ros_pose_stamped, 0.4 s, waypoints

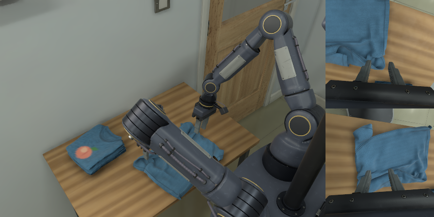R 425 -117 133, 0 24 -97, 1 97 24, 40. L 490 122 135, 6 5 -100, 1 100 5, 40. Base. Camera -76 630 1105, 50 -52 -69, -73 -68 -2
right_pose: {position: {x: 0.4246, y: -0.1169, z: 0.1326}, orientation: {x: -0.005, y: -0.993, z: -0.120, w: 0.000}}
right_gripper: {position: 0.0399}
left_pose: {position: {x: 0.4903, y: 0.1223, z: 0.1350}, orientation: {x: 0.005, y: 0.999, z: 0.027, w: 0.029}}
left_gripper: {position: 0.0404}
base: {forward: 0.0000, left: 0.0000, turn_left: 0.000}

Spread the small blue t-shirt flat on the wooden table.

right_pose: {position: {x: 0.3749, y: -0.0448, z: 0.1316}, orientation: {x: -0.003, y: -0.997, z: -0.081, w: 0.000}}
left_pose: {position: {x: 0.5403, y: 0.1702, z: 0.1298}, orientation: {x: 0.000, y: 1.000, z: -0.002, w: 0.003}}
base: {forward: 0.0000, left: -0.0001, turn_left: 0.000}
